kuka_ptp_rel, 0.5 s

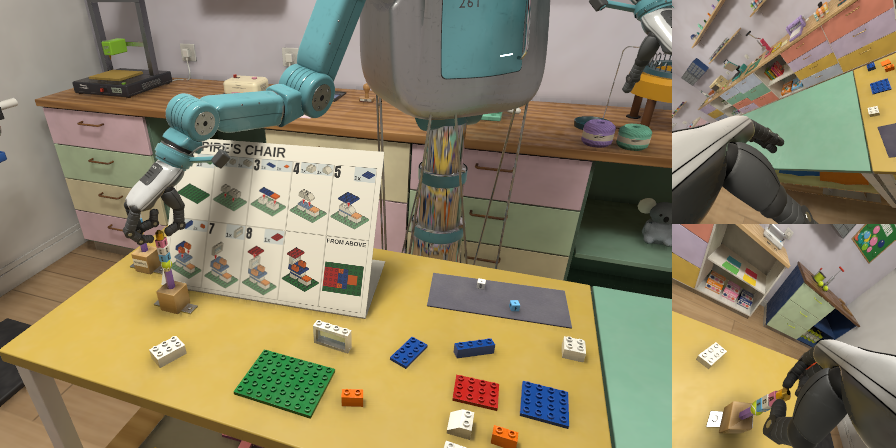R joints 1 21 58 81 3 -62 12, 235 -702 147, -1 0 -100, 36 -93 0, 10, tips 18 30 106, 18 64 108, 6 44 69. L joints 47 44 -54 134 32 -99 66, 400 171 349, 0 0 -100, -100 0 0, 96, tips 15 12 123, 21 -106 124, 4 -106 125. Torso joints 523. Base. Camera 1034 -637 580, -83 27 -49, 32 95 -2

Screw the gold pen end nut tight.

R: PTP_REL {A1 -7.52, A2 19.60, A3 -6.54, A4 -25.67, A5 55.21, A6 -2.58, A7 -68.02}
R: GRIP(9.1)
R: SET_middle({middle_x 0.0, middle_y -0.6, middle_z 1.8})
L: PTP_REL {A1 -0.02, A2 0.05, A3 0.03, A4 -0.09, A5 0.04, A6 0.11, A7 -0.06}
